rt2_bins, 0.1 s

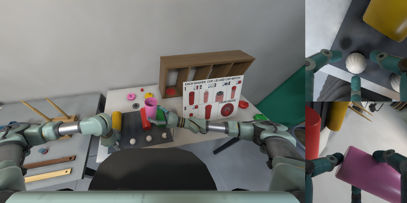R 439 4 943, 25 97 0, 0 0 100, 56, tips 0 -31 146, 33 19 146, -33 20 146. L 315 218 831, 0 0 -100, 93 -36 0, 52, tips 0 34 147, 30 -17 147, -29 -17 147. Base. Head 0 48. Camera 104 0 1446, 67 0 -75, 0 -100 0

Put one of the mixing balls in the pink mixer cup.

0 128 128 128 128 128 128 182 128 128 128 128 128 128 128 128 128 128 128 128 129 129 128 162 128 128 128 128 128 128 128 128 128 128 128 128 128 128
